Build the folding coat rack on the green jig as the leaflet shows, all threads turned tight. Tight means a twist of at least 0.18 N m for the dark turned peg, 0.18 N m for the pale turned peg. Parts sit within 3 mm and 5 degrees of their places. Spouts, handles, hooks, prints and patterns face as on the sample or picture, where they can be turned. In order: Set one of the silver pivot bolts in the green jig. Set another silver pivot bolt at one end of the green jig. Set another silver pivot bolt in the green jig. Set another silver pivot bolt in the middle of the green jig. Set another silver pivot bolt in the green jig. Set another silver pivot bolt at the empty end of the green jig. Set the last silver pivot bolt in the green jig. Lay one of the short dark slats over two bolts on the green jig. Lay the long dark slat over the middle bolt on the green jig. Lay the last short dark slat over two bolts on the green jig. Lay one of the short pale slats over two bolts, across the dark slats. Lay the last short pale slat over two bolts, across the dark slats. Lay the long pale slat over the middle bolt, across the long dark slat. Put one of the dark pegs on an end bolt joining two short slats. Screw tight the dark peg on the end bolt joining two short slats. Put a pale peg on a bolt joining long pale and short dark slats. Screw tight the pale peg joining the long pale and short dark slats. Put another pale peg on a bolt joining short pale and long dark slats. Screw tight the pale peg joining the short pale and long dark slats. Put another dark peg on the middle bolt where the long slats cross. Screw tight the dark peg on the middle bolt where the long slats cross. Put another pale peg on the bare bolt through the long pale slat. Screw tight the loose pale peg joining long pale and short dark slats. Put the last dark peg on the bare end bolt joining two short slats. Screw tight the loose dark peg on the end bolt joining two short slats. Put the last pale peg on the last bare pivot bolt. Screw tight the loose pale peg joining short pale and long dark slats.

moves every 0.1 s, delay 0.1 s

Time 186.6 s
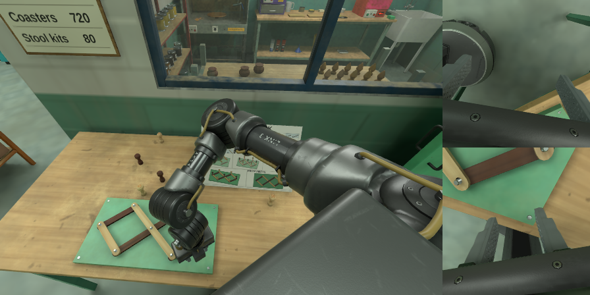C546 R482672297500600500586500550047e504581349 L369657234499600500437499578110e349558186

B544499463
B553498454
L500500505 B559498450
L501499503 B560497451
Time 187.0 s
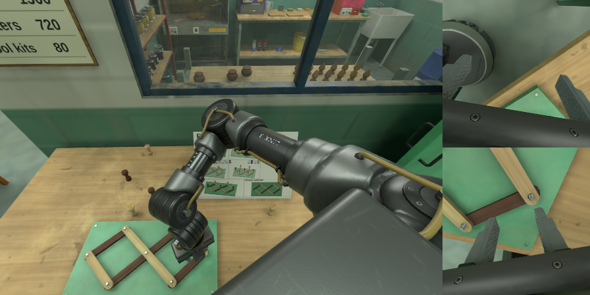C546 R482673296500600500586500550047e505581347 L369657233500600500437500578110e350558184

B556498453
B549498459
B537499470
B524499480
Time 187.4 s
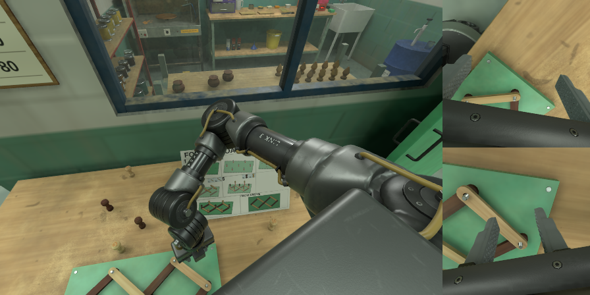C547 R483673295500600499586500550047e506580346 L369657233500600499438501578110e351558183

B510500493
L502498494
hold
hold
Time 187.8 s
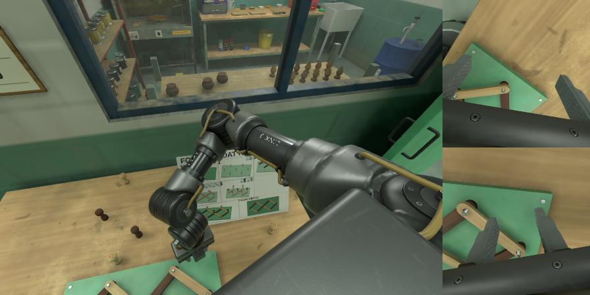C546 R482673296500600500586500550047e505581348 L369657233500600500437500578110e350558185

hold
hold
hold
hold
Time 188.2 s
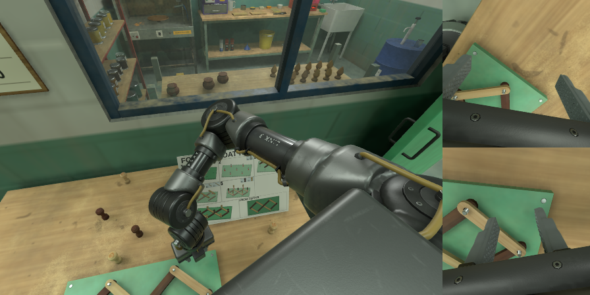C547 R482673296500600500586500550047e505580346 L369657233500600500437500578110e351558183

hold
hold
R501500501500501500500
R507500504500505500500e502494503
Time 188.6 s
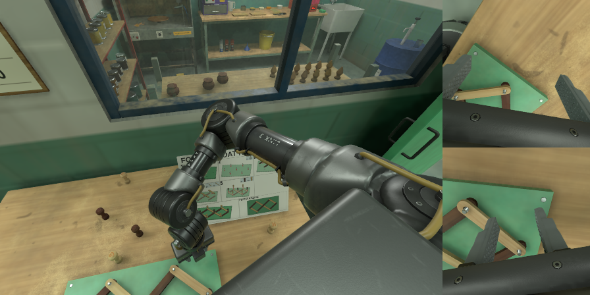C546 R482673296500600500587500550047e505581347 L369657233500600500437500578110e350558184

R516500508500511500500e507489508
R528500513500519500500e520492514
R539500517500526500500e534497520
R547500522500532500500e550503524
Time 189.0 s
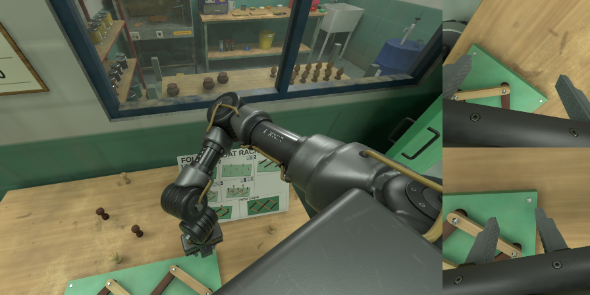C546 R490673300500600500595500532047e509578350 L369657233500600500437500578110e351558184

R552500525500535500500e562506524
R553500526500536500500
R553500525500536499500
R553501524500536499500
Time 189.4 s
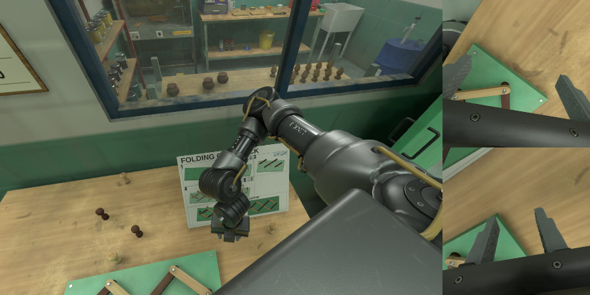C546 R511673310500600500598500483047e532579359 L369657233500600500437500578110e350558184

R553501525500536500500
R553500525500537500500
R553500525500536500500
R554500525500536500500e584483483
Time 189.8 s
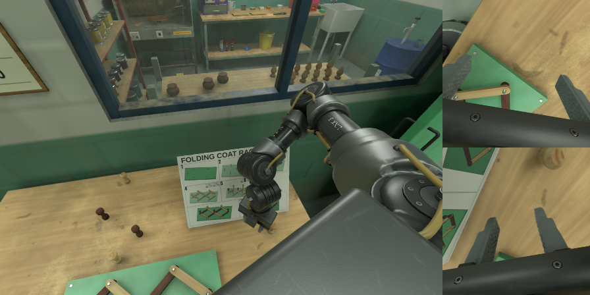C546 R533673320500600500577500436047e566577362 L369657233500600500437500578110e350558184

R553500525500537500500
R552499525500536499500
R552500525500536499500
R551500527500536500500
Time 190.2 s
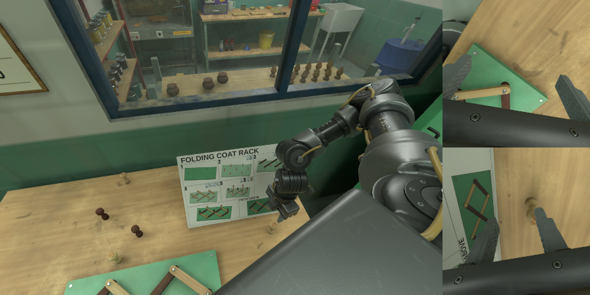C546 R555673330500600500534499406047e599570352 L369657233500600500437500578110e350558184

R551500530500536500500
R548500535500534500500
R544500538500530500500
R536500543501522500500
